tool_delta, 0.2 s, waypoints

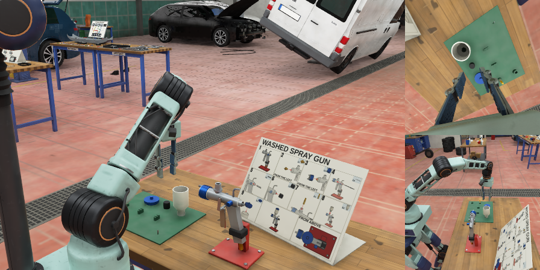R -132 585 1405, -1 100 0, -80 -1 -60, 42. Base. Camera 743, 0 31 95, 100 0 0

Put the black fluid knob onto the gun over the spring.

R485498573501501488500 B500500500
